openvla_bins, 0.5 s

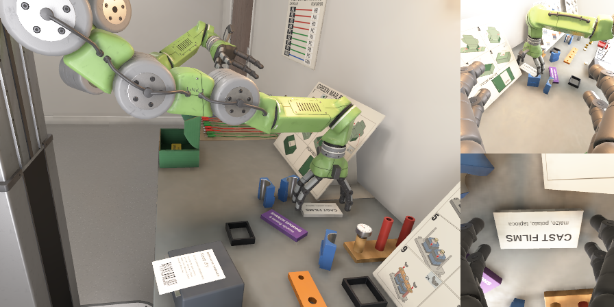R 251 136 888, -7 91 41, 99 3 11, 121, tips 18 -69 146, 18 69 146, -18 69 147, -18 -69 147. L 39 -268 1022, 55 64 -54, -75 9 -66, 120, tips 18 68 147, 18 -68 147, -18 -68 147, -18 68 147. Base. Camera 1353, 7 -91 -41

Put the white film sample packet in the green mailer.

128 134 130 128 128 128 237 128 130 128 128 125 128 128 126 128 128 129 128 128 128 128 128 128 128 244 128 128 128 128 128 128 128 128 128 128 128 128 128 128 128
